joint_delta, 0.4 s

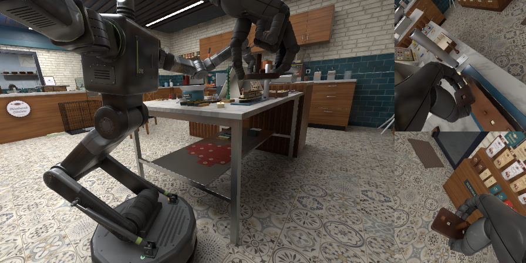R joints 104 75 -84 119 71 -73 46, 481 -327 951, 0 0 -100, 100 0 0, 45, tips 15 15 124, 24 75 126, 6 76 125, -10 42 56, -22 42 51. L joints 77 56 -38 74 39 -94 45, 586 537 970, 0 -2 -100, -70 -72 2, 35, tips 15 -19 125, 24 -70 125, 6 -70 125, -10 -43 56, -22 -42 51. Torso joints 205. Base. Camera 427 -673 934, -18 95 -27, 98 18 -4

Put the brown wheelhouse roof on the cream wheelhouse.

R501501501502501499500486t501513498i500495499m499494498r500499500l500500500 L573420469270386558525485t501488498i500506498m500505499r500500500l501501501 B500500500
